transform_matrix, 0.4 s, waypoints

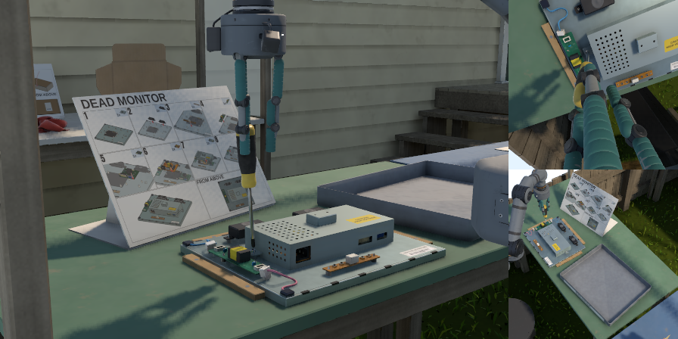R 538 186 207, 0 0 -100, 39 -92 0, 37. Base. Camera -252 756 362, 79 -57 -20, -59 -81 0
matrix: 0.921 0.391 0.003 0.538 0.391 -0.921 -0.003 0.186 0.001 0.004 -1.000 0.207; gripper: 0.037
base: 0.000 0.000 0.000

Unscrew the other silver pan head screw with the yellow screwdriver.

matrix: 0.847 -0.531 0.004 0.537 -0.531 -0.847 -0.003 0.188 0.005 0.000 -1.000 0.207; gripper: 0.028
